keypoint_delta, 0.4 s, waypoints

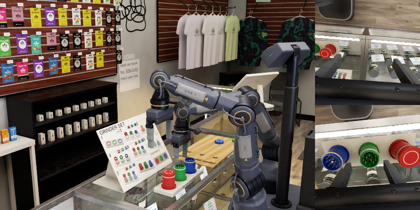R 106 622 1564, 0 100 0, -55 0 -84, 68. L 8 424 1239, 0 100 0, -55 0 -83, 110. Base. Camera 748, 0 23 97, 100 0 0

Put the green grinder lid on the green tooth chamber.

R589500629501500501501501501 L500500500500500500500500500
